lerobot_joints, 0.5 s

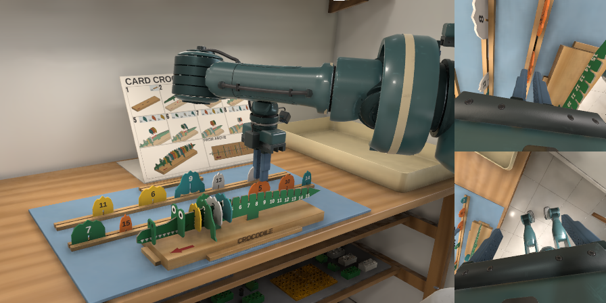R joints 118 7 -90 81 -63 97 -104, 415 39 329, 0 0 -100, 0 -100 0, 110. L joints 30 91 -42 109 87 -78 -22, 353 460 75, 0 -1 -100, -66 -75 0, 12. Torso joints 373. Base. Camera -684 311 469, 93 21 -31, 24 -97 4
{"right_j1.pos": 117.8, "right_j2.pos": 6.6, "right_j3.pos": -90.4, "right_j4.pos": 80.7, "right_j5.pos": -63.1, "right_j6.pos": 96.9, "right_j7.pos": -104.2, "right_grip.pos": 100, "left_j1.pos": 29.7, "left_j2.pos": 90.5, "left_j3.pos": -42.1, "left_j4.pos": 109.1, "left_j5.pos": 86.6, "left_j6.pos": -77.8, "left_j7.pos": -22.1, "left_grip.pos": 11, "t1.pos": 372.5, "forward.pos": 0.0, "left.pos": 0.0, "turn_left.pos": 0.0}

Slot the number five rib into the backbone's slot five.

{"right_j1.pos": 117.8, "right_j2.pos": 6.6, "right_j3.pos": -90.4, "right_j4.pos": 80.7, "right_j5.pos": -63.1, "right_j6.pos": 96.9, "right_j7.pos": -104.2, "right_grip.pos": 100, "left_j1.pos": 28.4, "left_j2.pos": 89.7, "left_j3.pos": -43.2, "left_j4.pos": 108.5, "left_j5.pos": 85.3, "left_j6.pos": -75.6, "left_j7.pos": -22.0, "left_grip.pos": 11, "t1.pos": 372.5, "forward.pos": 0.0, "left.pos": 0.0, "turn_left.pos": 0.0}
